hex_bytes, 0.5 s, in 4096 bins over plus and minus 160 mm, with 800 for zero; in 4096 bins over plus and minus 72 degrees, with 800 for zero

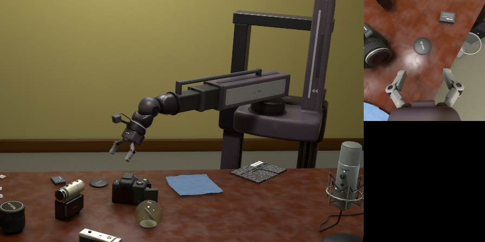R -170 693 1767, -46 78 -43, -67 0 74, 70. Camera 767, 2 30 95, 100 -6 0

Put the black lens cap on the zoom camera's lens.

6D68019687FF801800009
